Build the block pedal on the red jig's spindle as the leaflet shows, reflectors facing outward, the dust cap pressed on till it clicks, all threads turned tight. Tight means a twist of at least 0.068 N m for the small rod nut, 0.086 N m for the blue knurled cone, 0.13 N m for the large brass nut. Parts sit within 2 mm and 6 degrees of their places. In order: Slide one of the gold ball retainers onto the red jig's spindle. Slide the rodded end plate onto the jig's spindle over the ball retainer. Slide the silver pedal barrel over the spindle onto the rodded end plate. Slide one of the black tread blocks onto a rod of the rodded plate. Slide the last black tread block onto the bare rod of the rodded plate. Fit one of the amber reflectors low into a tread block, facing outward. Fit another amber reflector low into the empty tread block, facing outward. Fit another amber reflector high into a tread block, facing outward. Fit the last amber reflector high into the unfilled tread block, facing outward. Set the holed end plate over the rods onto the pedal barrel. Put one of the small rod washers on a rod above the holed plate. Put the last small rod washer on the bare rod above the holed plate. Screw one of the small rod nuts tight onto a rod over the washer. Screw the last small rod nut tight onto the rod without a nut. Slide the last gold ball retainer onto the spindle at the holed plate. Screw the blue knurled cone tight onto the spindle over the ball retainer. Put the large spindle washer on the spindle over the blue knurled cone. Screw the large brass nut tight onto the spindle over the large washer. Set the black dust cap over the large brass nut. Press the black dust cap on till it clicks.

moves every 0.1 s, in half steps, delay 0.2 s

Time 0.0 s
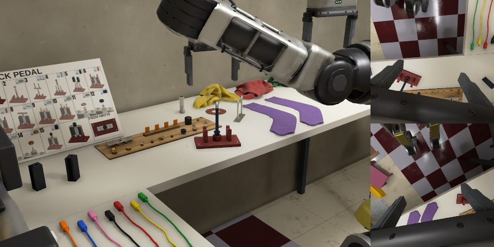C521 R591543494500600500404500470110e656505522 L517560484500600500404500471110e503509414

hold
R510504505
R525510510
R549520519
R571528528
R587534535
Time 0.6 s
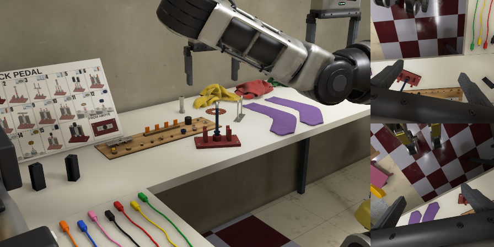C521 R597546497500600500404500470110e662507524 L517560484500600500404500471110e503509414

R594536537e600534519
R596538538e605536509
R596538538
R596538538
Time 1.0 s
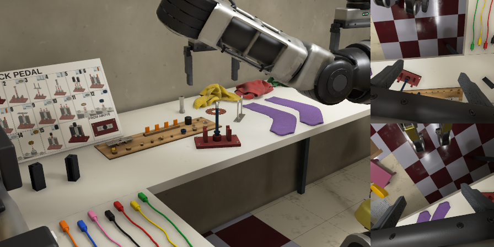C521 R617554505499600500405499470110e683515529 L517560484500600500404500471110e503509414

R596538538
R596538538
R596538538e603544455
R596538538
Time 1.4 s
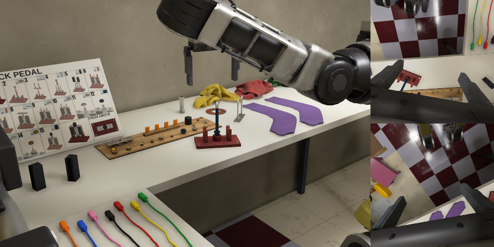C521 R639562513499600500405499470110e707527525 L517560484500600500404500471110e503509413

R596536538
R594536537
R586534533
R569526526
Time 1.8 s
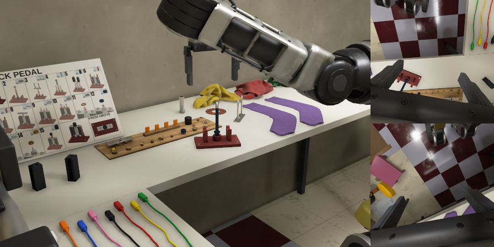C521 R660571521500600500405499470110e728537511 L517560484500600500404500471110e503509413

R547518519
R525510510
R510504503
hold
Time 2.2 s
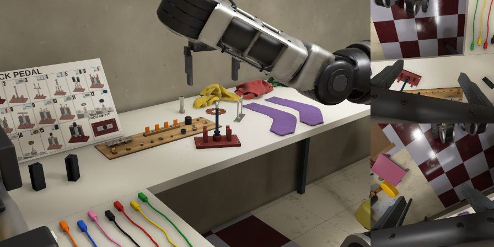C521 R671575526500600500405500470110e736540501 L517560484500600500404500471110e503509414

hold
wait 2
L497500499502498499500
L495502498501496497500
L493502498502494495500
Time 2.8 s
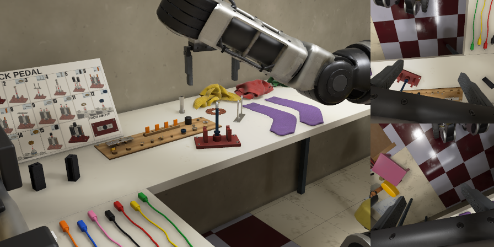C521 R671575526500600500404500470110e736540501 L517560484500600501405500470110e503510413

L490502497504490494500e497514486
L490504495506488494500e495518480
L490506495507488491500e493526481
L489510498507486489500e491532482
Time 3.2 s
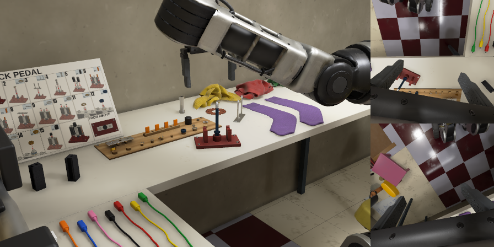C521 R671575526500600500404500470110e736540501 L515561483504600504407505464110e502513410

L489512500508484487500e490538482
L492514501509484484500e490542482
R500500500 L495516504508484482500e489548487
L499518509508486482500e487554494
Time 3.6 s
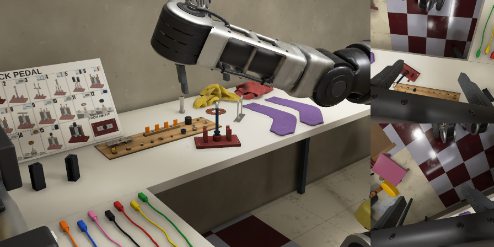C521 R671575526500600500404500470110e736540501 L513563483514598511413518454110e500522406

L503520514508488480500e487554500
L509522520508488480500e487554507
L518522526506492481500e486556515
L526518531505494479500e484554527
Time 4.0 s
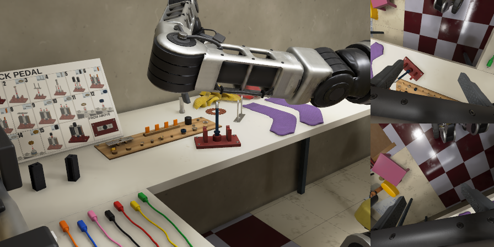C521 R671575526500600500404500470110e736540501 L514568486527594520422533447110e497534406

L530518538503496480500e487556534
Re499498498 L539514544504500482500e488550545
L546512547503504484500e488542551
L552512550500508487500e491532558
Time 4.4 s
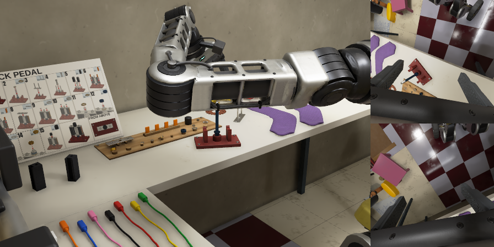C521 R671575526500600500404500470110e736540501 L521571494540588523429546447110e494546413

L554516551499510492500e494522568
L557520548497514497500e498512571
L558520543496516501500e501502574
Re501494497 L557520541495516504500e504494571
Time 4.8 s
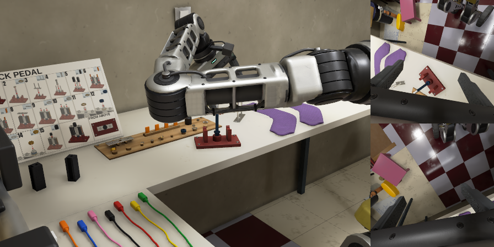C521 R671575526500600500404500470110e736541501 L533575505548586518428550452110e493551428

L553520536494516508500e508488571
L549518531494516513500e509476567
L544516527495514517500e512468564
L535514526496512518500e514466559
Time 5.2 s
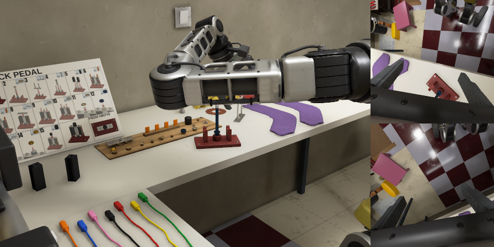C521 R671575526500600500404500470110e736540501 L545579514544589509420543459110e494548444

Re501494497 L527514522495512521500e517460553
L519512519495510523500e519458548
L512508517498508524500e521454541
L505506515500506523500e520454533
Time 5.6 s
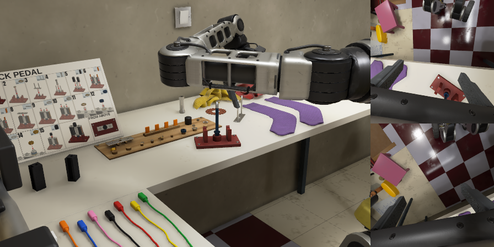C521 R671575526500600500404500470110e736540501 L551582519529596502410528466110e498540456

L498506513499506522500e518462526
L495504510498504520500e519464523
L493502509500502519500e517466517
L491498510500502517500e515468514
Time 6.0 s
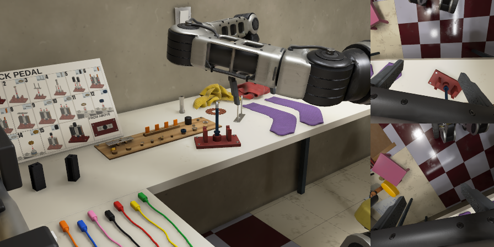C521 R671575526500600500404500470110e736540501 L551584522513599500406512469110e503530463

L492498507501502515500e515474514
L493500505500500511500e512478509
L494500502500500506500
L497498503501500504500
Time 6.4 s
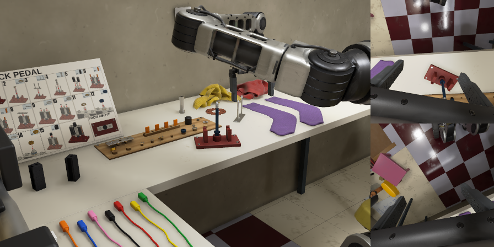C521 R671575526500600500404500470110e736540501 L549583523502600500405501470110e506524465

hold
L500500500
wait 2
B501500501
B504500509
B510500522
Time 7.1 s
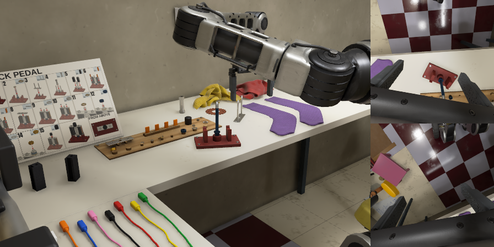C521 R671575526500600500405500470110e736540501 L549583524500600500405500470110e506524465

B518501536
R497500503 L496502501 B524501548
B529501559
R498500501 B532502566
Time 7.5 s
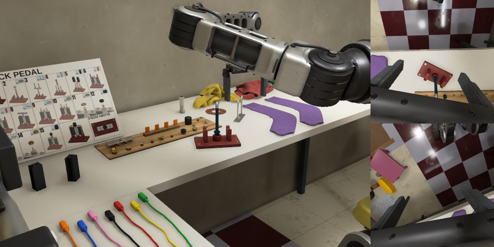C521 R662575534500600500407500463110e726540519 L540583522500600500407500462110e501524460

L499500498 B534502570
B535502571
B534502569
B531502564
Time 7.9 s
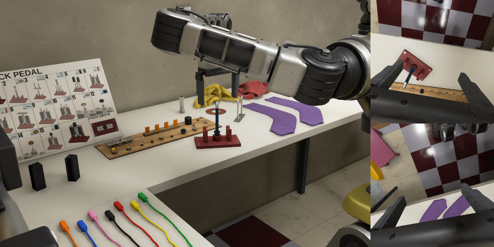C521 R634575554500600500417500444110e699540552 L517583516500600500417500444110e492524447

L500500500 B527502556
B522501546
B516501533
B509500519
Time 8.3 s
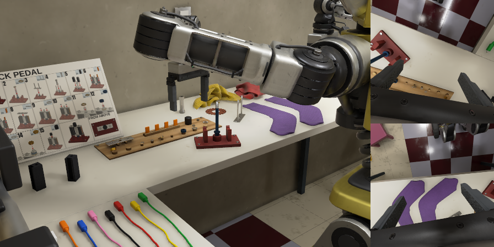C521 R609575565500600500428500431110e678540571 L500583508500600500428500431110e488524437

L503498501 B505500504
R504500499 B512500490
B527500477
R498502505 L498504505 B542499466
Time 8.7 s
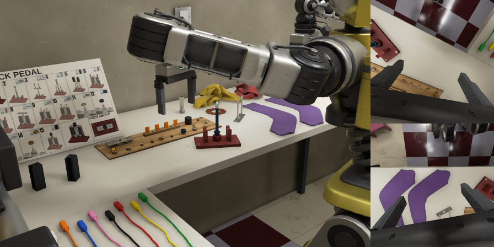C521 R598575568500600500432500427110e667540579 L494583505500600500432500427110e484524435

B551498459
B555498457
R502500499 B553498458
B546498463
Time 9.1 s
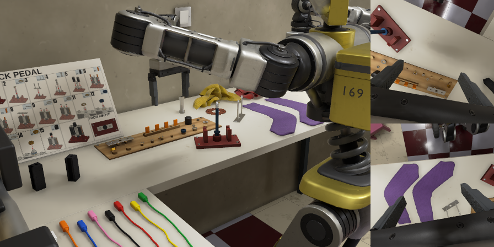C521 R597575582500600500424500435110e666540586 L486583531500600500425500434110e467524465

B533499473
B517499486
R501498496 L501498496
L501498496
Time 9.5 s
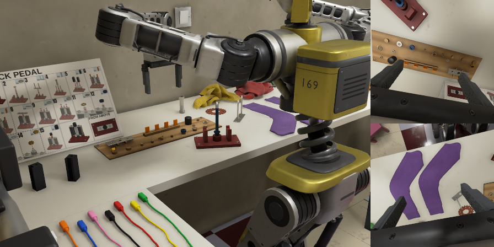C521 R596575595500600500418500442110e665540591 L480584556500600500418500442110e457524488

hold
hold
hold
hold
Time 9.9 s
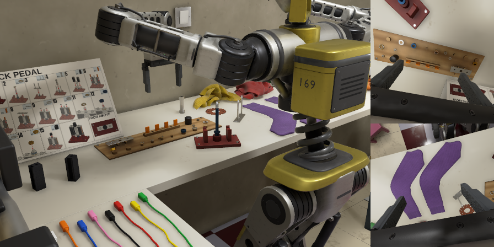C521 R596575595500600500418500443110e666540591 L480583555500600500418500442110e457524487

L512510511500500500460
L526524527500500500460
L543540544500500500460
L557550558500500500460
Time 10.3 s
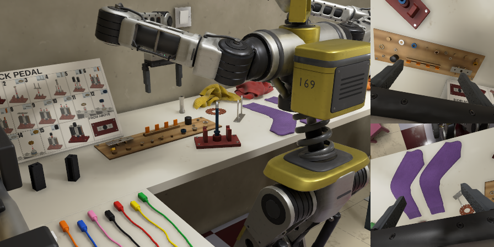C521 R596575595500600500418500443110e666540591 L482585557500600500418500442096e458525491

L564556566500500500461
L567560569e542522587
L569562569e550524586
L569560569
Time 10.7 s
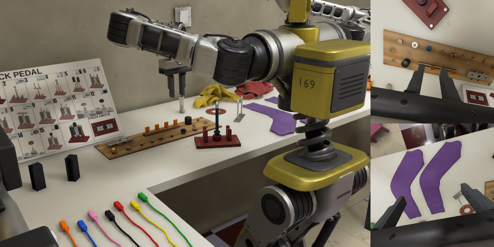C521 R596575595500600500418500443110e665540591 L495596570500600500418500442031e465529509

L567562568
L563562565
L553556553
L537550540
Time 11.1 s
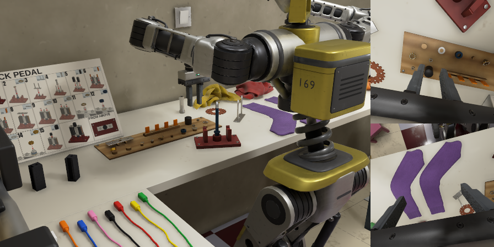C521 R596575595500600500418500443110e665540591 L510610585500600499418500442031e478538526

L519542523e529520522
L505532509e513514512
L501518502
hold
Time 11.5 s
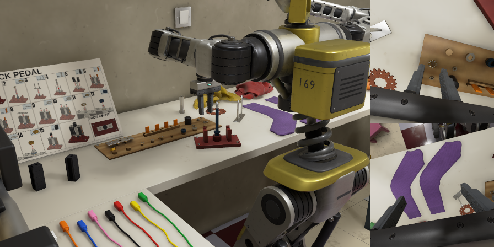C521 R596575595500600500418500443110e665540591 L517620593500600500418500442031e485544532

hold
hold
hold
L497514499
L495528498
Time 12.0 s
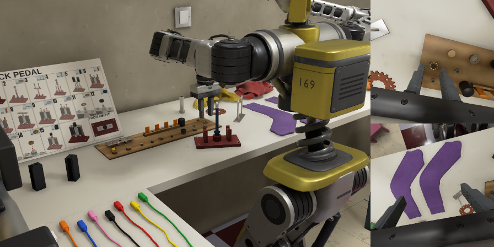C521 R596575595500600500418500443110e665540591 L517622593500600500418500442031e485545532

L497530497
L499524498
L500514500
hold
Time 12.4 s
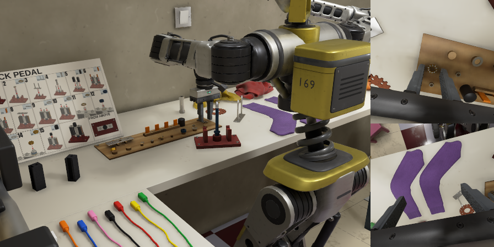C521 R596575595500600500418500443110e665540591 L516627592500600500418500442031e485548532

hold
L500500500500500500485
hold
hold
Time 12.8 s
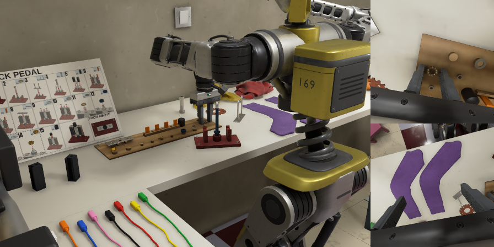C521 R596575595500600500418500443110e665540591 L516628592500600500418500442031e485549532

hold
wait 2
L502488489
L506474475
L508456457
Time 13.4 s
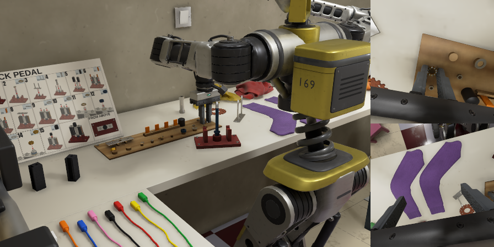C521 R596575595500600500418500443110e665540591 L516628592500600500418500442019e485548531

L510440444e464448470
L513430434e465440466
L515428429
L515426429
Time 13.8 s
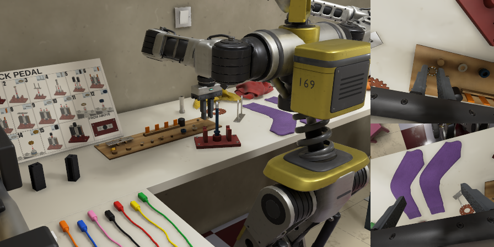C521 R596575595500600500418500442110e665540591 L518617582500600501418500442019e477537525

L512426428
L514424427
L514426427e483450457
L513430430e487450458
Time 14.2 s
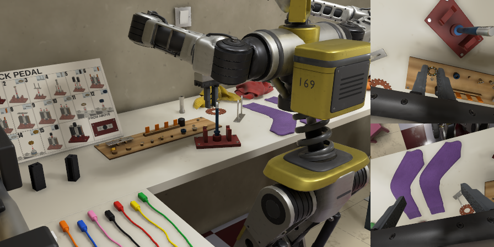C521 R596575595500600500418500443110e666540591 L521601566500600501418500442019e471527516

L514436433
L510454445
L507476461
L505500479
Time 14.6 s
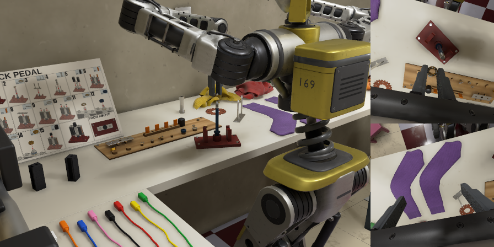C521 R596575595500600500418500443110e666540591 L524588552500600501418500442019e468519508

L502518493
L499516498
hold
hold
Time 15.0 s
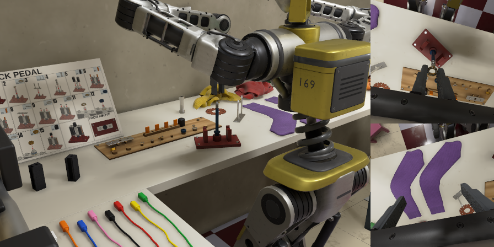C521 R596575595500600500418500443110e666540591 L525587547500600500418500442019e467518506

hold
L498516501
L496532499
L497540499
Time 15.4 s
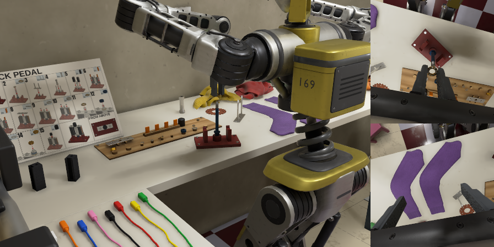C521 R596575595500600500418500443110e665540591 L525589547500600500418500442019e467519506

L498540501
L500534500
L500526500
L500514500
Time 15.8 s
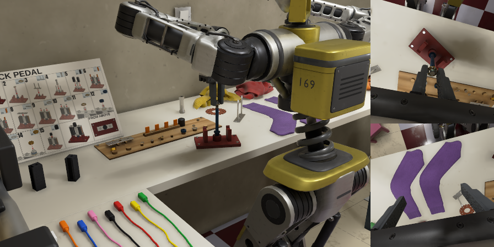C521 R596575595500600500418500443110e665540591 L524597547500600500418500442019e466524508

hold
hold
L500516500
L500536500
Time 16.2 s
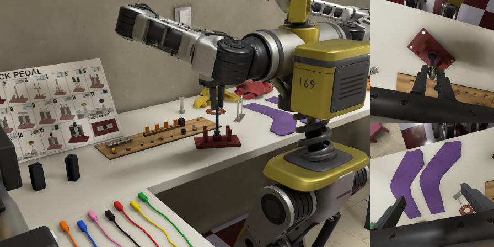C521 R596575595500600500418500443110e665540591 L524599547500600500418500442019e466525508

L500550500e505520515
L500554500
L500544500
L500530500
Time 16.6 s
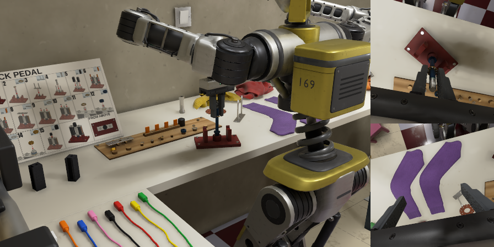C521 R596575595500600500418500443110e665540591 L524609547500600500418500442019e467529511

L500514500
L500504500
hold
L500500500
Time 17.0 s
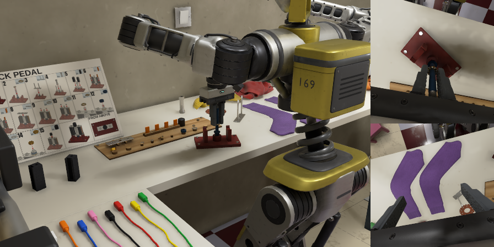C521 R596575595500600500418500443110e665540591 L524613547500600500418500442019e467532512

L500500500500500500510
L500500500500500500508
hold
hold
hold
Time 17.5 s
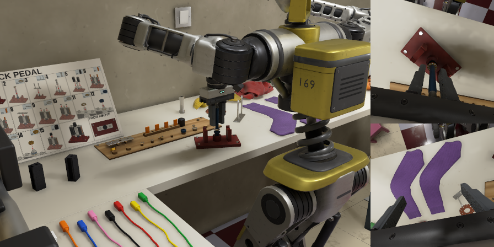C521 R596575595500600500418500443110e666540591 L524613547500600500418500442027e467532512

hold
L500480500
L500456500
L500428500
